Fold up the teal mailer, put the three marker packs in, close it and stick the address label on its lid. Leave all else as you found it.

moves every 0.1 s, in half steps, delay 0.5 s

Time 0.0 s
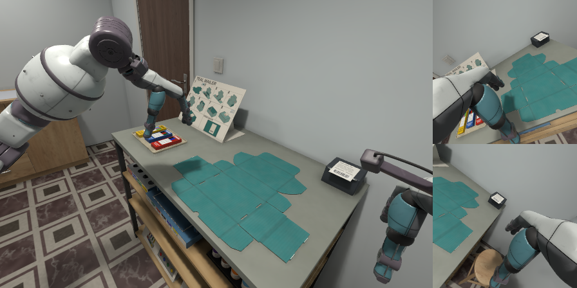C529 R578575308500600500568500573119t521486652i530630654m506630655e589599210 L467562390499600499431499427119t522514652i530370654m506370654e355573367

hold
R500496500 L500496500
R500488500e500486498 L500488500e508500501
R500476498e497474496 L498476498e512496502
R500464498e496466497 L498466498e514486502
R498456498e494462501 L498456498e516478502
R500448500e493456505 L500448500e521472503
R500444500e493452505 L500444500e521468503
R500446500e494452503 L502448500502500500500e516466502
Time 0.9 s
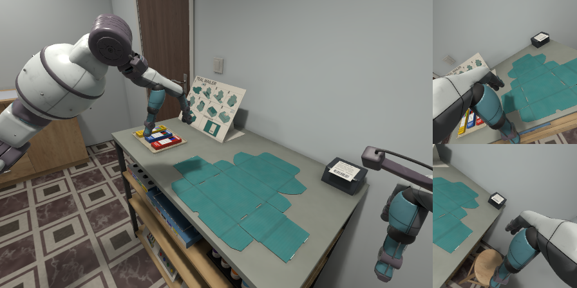C529 R578572308500600500568500573119t521486652i530630654m506630655e589596209 L467560390499600499431499427119t522514652i530370654m506370654e356572367

R498456500e494458501 L500454500e508466499
R500458500502500498500e494462499 L500458500e508466499
R500456500e494460499 L500458500e508464499
R500452500e494456501 L500454500e510464499
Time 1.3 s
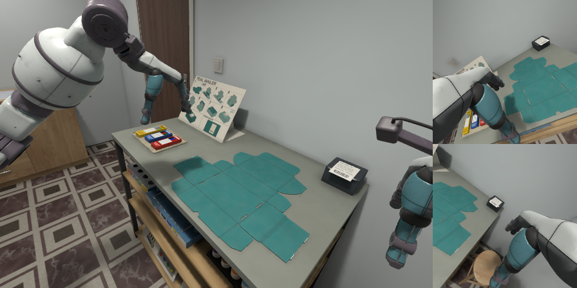C529 R578562308500600500568500573119t521486652i530630654m506630655e588587210 L467549390499600499431499427119t522514652i530370654m506370654e360567367

R500454500e494456501 L500452500e508462499
R500456500e494458501 L500456500e506462497
R500456500e494458501 L500456500e506462497
R500456500e494458501 L500458500e506462497
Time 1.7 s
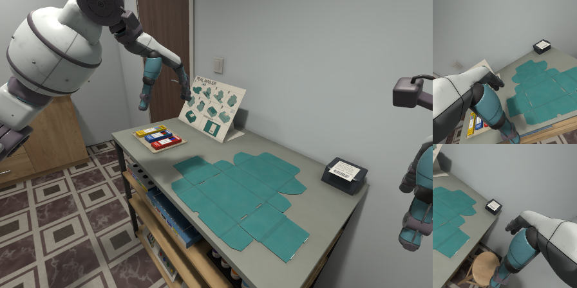C529 R578552308501600501568499573119t521486652i530630654m506630655e587578210 L467540390500600500431500427119t522514652i530370654m506370654e362560367

R500458500e494460499 L500458500e504464497
R500458500e492462501 L500458498e503464496
R500456500e492458499 L500456500e503460496
R500454500e492456499 L500454500e503458496
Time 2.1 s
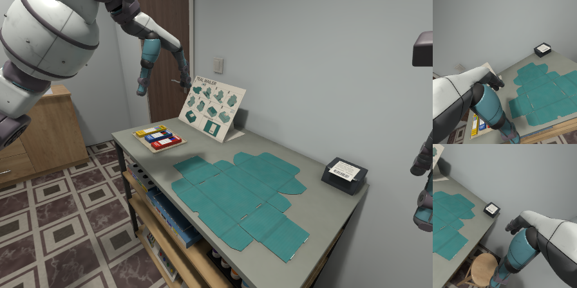C529 R578543308501600501568499573119t521486652i530630654m506630655e585569211 L467530390500600500431500427119t522514652i530370654m506370654e364552367

R500458500e492458497 L500456500e503460494
R500456500e490458497 L500456500e503462494
R500456500e488458498 L500456500e503460494
R500458500e486460498 L500460500e503462492
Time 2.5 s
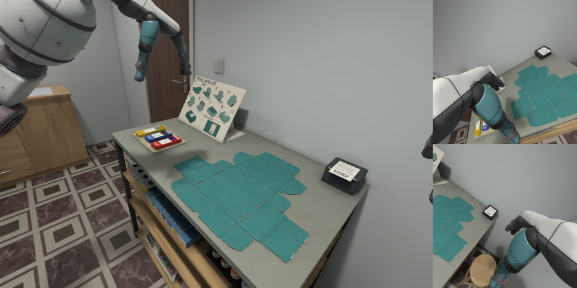C529 R578533308501600501568499573119t521486652i530630654m506630655e584560211 L467521390500600500431500427119t522514652i530370654m506370654e365544366

R500468500e485464494 L500468500e499464490
R500480500e484470488 L502478502e496470486
R502494502498500502500e485488494 L503492504498500500500e501486492
R502504502e490502501 L503502504e506500497
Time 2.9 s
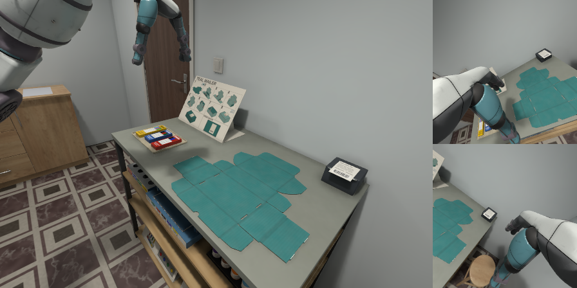C529 R578524308501600501568499573119t521486652i530630654m506630655e582551210 L467512390500600500431500427119t522514652i530370654m506370654e366535365

hold
hold
hold
L497496496
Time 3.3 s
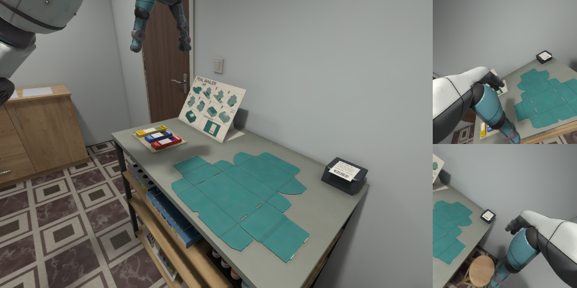C529 R578519308501600501568499573119t521486652i530630654m506630655e579545209 L467506390500600500431500427119t522514652i530370654m506370654e365529363

hold
R500502502498498500500
R499510504496492501500
R497520506492482499500
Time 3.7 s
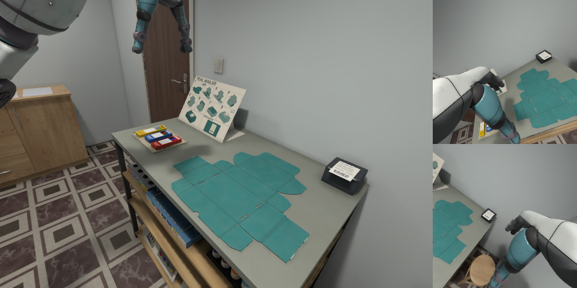C529 R578521308500600500568500573119t521486652i530630654m506630655e578547209 L467508391499600499431499427119t522514652i530370654m506370654e366530363

R495528507488474500500
R495536507486468502500
R493544507484460502500
R491552509484454504500
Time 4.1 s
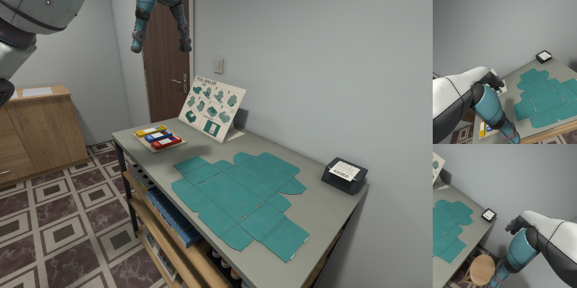C529 R578521308500600499566501575119t521486652i530630654m506630655e578547209 L467508390500600499431499427119t522514652i530370654m506370654e366531363

R491558511484448504500
R489562511487444506500e497516492
R489564510489440508500e499514490
R489564510493438509500e497516492
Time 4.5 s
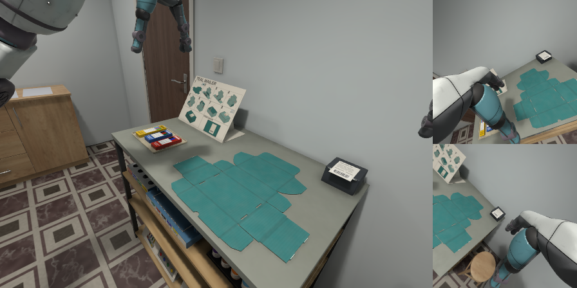C529 R577529309501599489548509587119t521486652i530630654m506630655e578549209 L467508390500600499431499427119t522514652i530370654m506370654e366530363

R489566510495438509500e495520493
R489564511499438510500e495518493
R489562511504440512500e495518493
R491558511508444511500e497518492
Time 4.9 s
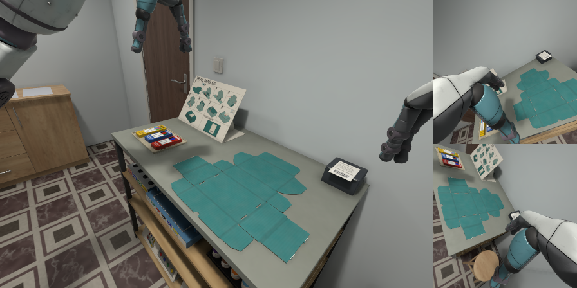C529 R575542311504598479510520597119t521486652i530630654m506630655e577552208 L467508391500600499431499427119t522514652i530370654m506370654e366530363

R491554511511450511500e497518492
R491548511514454512500e495516493
R493544509514460512500e495514493
R493538509513466510500e497512494
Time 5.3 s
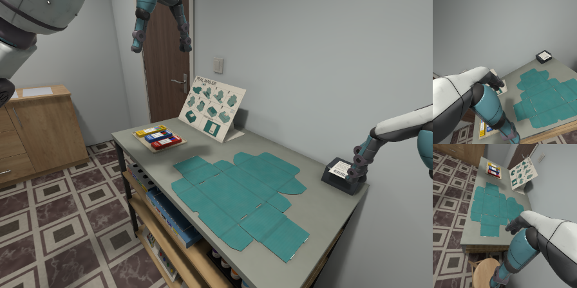C529 R572555313507598481465521591119t521486652i530630654m506630655e576555207 L467508390500600499431499427119t522514652i530370654m506370654e366530363

R495534509513472508500e497512496
R497524508511478507500e497508496
R499516504509484505500e498504498
R498512502504490503500e500504498
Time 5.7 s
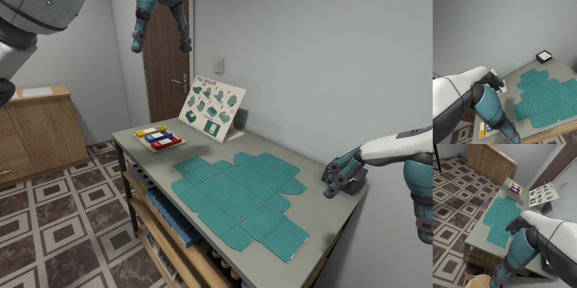C529 R570565316504600491435509575119t521486652i530630654m506630655e575559205 L467507390500600499431499427119t522514652i530370654m506370654e366530363

hold
hold
hold
R500500500
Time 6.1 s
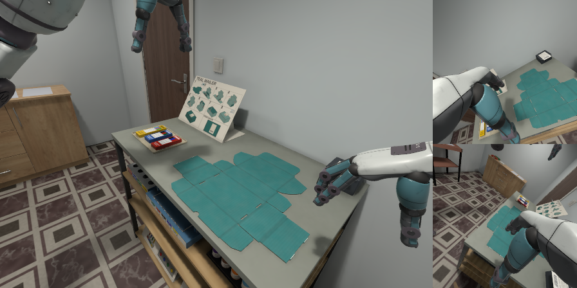C529 R569571318500600499423500563119t521486652i530630654m506630655e575560204 L467508390500600499431499427119t522514652i530370654m506370654e366530363

hold
Ri499500500m500498500
Ri497500500m500476498
Ri494500500m500446482
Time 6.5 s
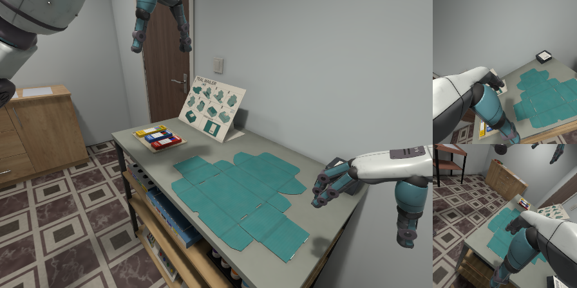C529 R569572318499600500422499562119t521486652i530630654m506630655e575561204 L467508390500600499431499427119t522514652i530370654m506370654e366531363

Ri493500499m502434454
Rm503453449
Rm502480464
hold
Rm500498492
Rm500500494
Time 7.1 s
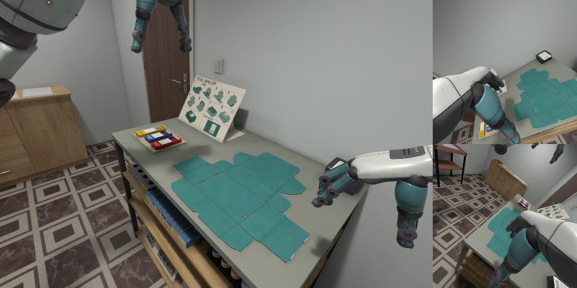C529 R569572318499600500422499562101t521486652i525629653m506587644e575561204 L467508390500600499431499427119t522514652i530370654m506370654e366531363

L502502500
L506508501
L512520500502498500500
L522536499506496497500
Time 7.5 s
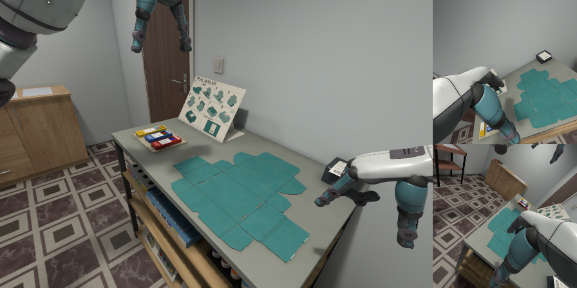C529 R569572318499600500422499562083t521486652i522626654m508554598e575561204 L467508390500600499431499427119t522514652i530370654m506370654e366531363

L530550498507496495500
L536562497509496493500e487530492
L541572492509496491500e482534488
L546582484511498489500e482540486
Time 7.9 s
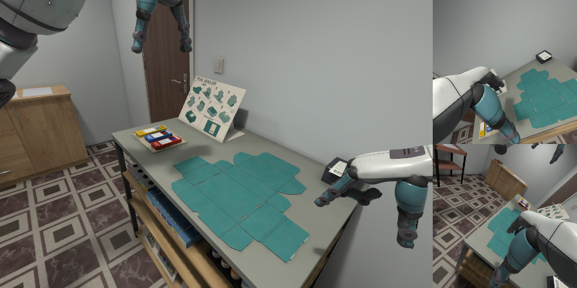C529 R569572318499600500422499562083t521486652i522626654m508554593e575561204 L468509391500600499431499427119t522514652i530370654m506370654e366531363

L549588475511500489500e480546485
L548594467510500487500e480550483
L549592459510504485500e475548481
L546594450508506483500e473548477
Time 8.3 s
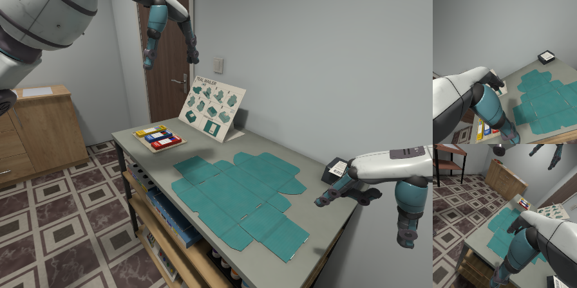C529 R569572318499600500422499562083t521486652i522626654m508554593e575561204 L475519390503600505434506425119t522514652i530370654m506370654e364538361

L540588440508508483500e473546477
L535582431506510483500e471544476
L530576425504512483500e471538478
L526564426502514482500e473534477
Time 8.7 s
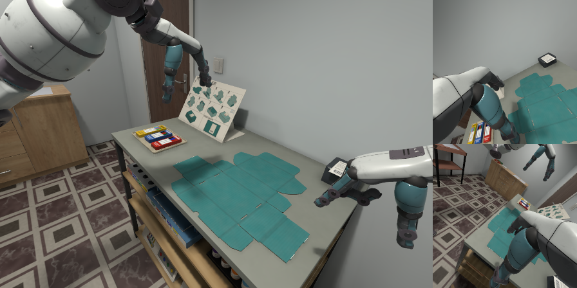C529 R569572318499600500422499562083t521486652i522626654m508554593e575560204 L485538385512599512435517426119t522514652i530370654m506370654e360547358

L521558429500514484500e475532477
L515546433498512486500e479526481
L511534444496510488500e484518484
L508528455497508492500e486514488
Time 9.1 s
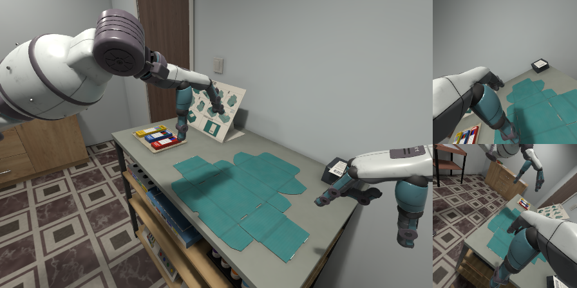C529 R569572318499600500422499562083t521486652i522626654m508554593e575560204 L494556372524596516434528431119t522514652i530370654m506370654e355556353

L506518469497506494500
L502508486
L499506496
L500500500500500500500
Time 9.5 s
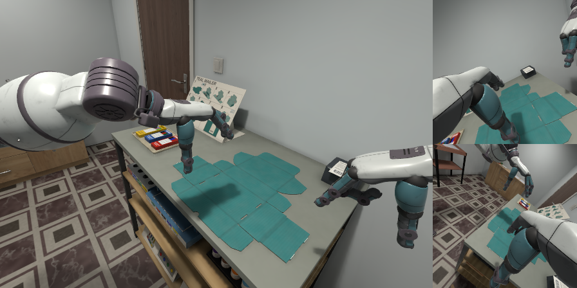C529 R569571318499600500422499562083t521486652i522626654m508554593e575561204 L498566358536592514431536437119t522514652i530370654m506370654e350562349

hold
hold
Lm500501500
Li498500500m500515501
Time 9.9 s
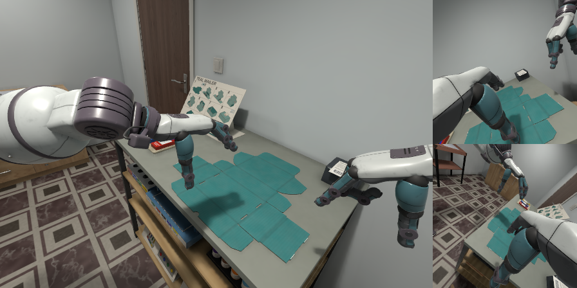C529 R569572318499600500422499562083t521486652i522626654m508554593e575560204 L499569352539591511431537438119t522514652i530370654m506370654e349563348

Li495500500m500552485
Li493500499m502569456
Li494500499m503553446
Lm502522461
Lm501505483
Lm500502492
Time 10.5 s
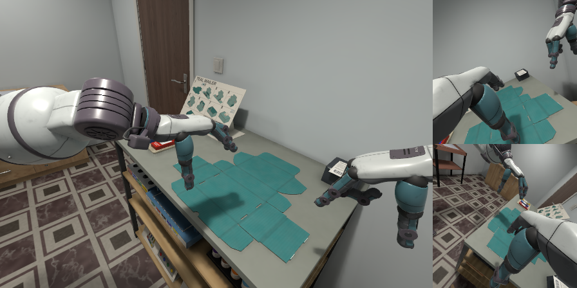C529 R569572318499600500422499562083t521486652i522626654m508554593e575560204 L499569352539591511431537438118t522514652i529370653m506381655e349563348

Lm500500494
hold
B500503500
B501507499
